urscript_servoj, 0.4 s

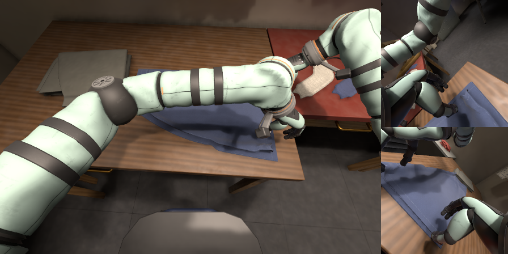R joints 56 54 -16 85 129 -111 -21, 565 -263 822, 1 0 -100, 7 100 0, 40, tips 13 13 104, 18 65 106, 3 66 105. L joints 94 6 -65 83 94 -72 17, 401 -237 822, 0 0 -100, 7 100 0, 40, tips 13 -13 104, 18 -65 106, 3 -66 106. Torso joints 131. Base. Head 0 46. Camera 217 -2 1215, 46 0 -89, 0 -100 0
servoj([0.9709, 0.9491, -0.2840, 1.4871, 2.2581, -1.9432, -0.3731]) # right
rq_move(130) # right
set_thumb([0.013, 0.013, 0.104]) # right
set_index([0.018, 0.065, 0.106]) # right
set_middle([0.003, 0.066, 0.105]) # right
servoj([1.6402, 0.1112, -1.1367, 1.4400, 1.6485, -1.2502, 0.3025]) # left
rq_move(130) # left
set_thumb([0.013, -0.013, 0.104]) # left
set_index([0.018, -0.065, 0.106]) # left
set_middle([0.003, -0.066, 0.106]) # left
set_torso([0.131])
set_base([0.000, 0.000, 0.0000])
set_head([0.0000, 0.7986])

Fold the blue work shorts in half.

servoj([0.8265, 1.0503, -0.1935, 1.6118, 2.2854, -1.8950, -0.3446]) # right
rq_move(128) # right
set_thumb([0.012, 0.014, 0.104]) # right
servoj([1.6614, 0.0410, -1.1441, 1.4113, 1.6636, -1.2556, 0.2788]) # left
rq_move(129) # left
set_thumb([0.012, -0.014, 0.104]) # left
set_middle([0.003, -0.065, 0.106]) # left
set_torso([0.130])
set_base([0.010, -0.007, 0.0662])
set_head([-0.0010, 0.7964])
